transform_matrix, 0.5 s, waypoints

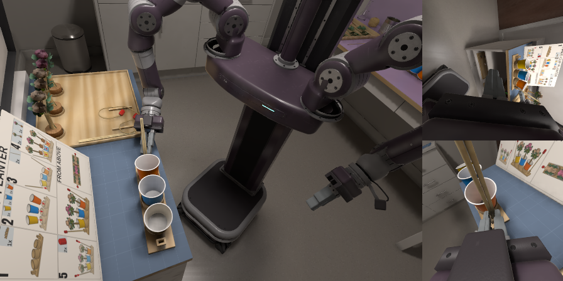R 405 -190 76, 68 59 -45, 62 -78 -8, 12. L 246 327 180, 64 -31 -70, 45 -59 67, 0. Base. Camera 729 242 762, -58 -34 -75, -64 76 15
right matrix: 0.393 0.624 0.676 0.405 0.228 -0.778 0.586 -0.190 0.891 -0.076 -0.447 0.076; gripper: 0.012
left matrix: 0.624 0.451 0.638 0.246 0.745 -0.590 -0.311 0.327 0.236 0.670 -0.704 0.180; gripper: 0.000
base: 0.000 0.000 0.000

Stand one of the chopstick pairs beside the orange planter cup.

right matrix: 0.388 0.622 0.680 0.405 0.226 -0.779 0.585 -0.190 0.894 -0.073 -0.443 0.074; gripper: 0.026
